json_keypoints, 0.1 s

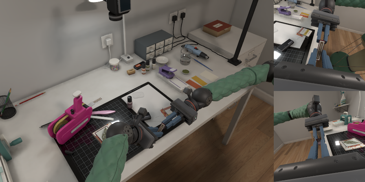R 598 185 178, 0 99 -13, 100 0 0, 12. L 598 232 163, 0 -82 -57, -100 0 0, 17. Camera 229 610 846, 60 -45 -66, -61 -79 -1
{"right": {"points": [597.7, 66.0, 193.4, 581.9, 185.0, 178.3, 613.5, 185.0, 178.4]}, "left": {"points": [598.2, 330.2, 231.9, 579.5, 231.9, 163.1, 616.8, 231.8, 163.3]}}

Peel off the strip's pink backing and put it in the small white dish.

{"right": {"points": [597.6, 64.0, 188.8, 583.9, 183.0, 173.1, 611.4, 183.0, 173.1]}, "left": {"points": [598.2, 331.3, 232.3, 583.6, 232.8, 163.7, 612.9, 232.7, 163.9]}}
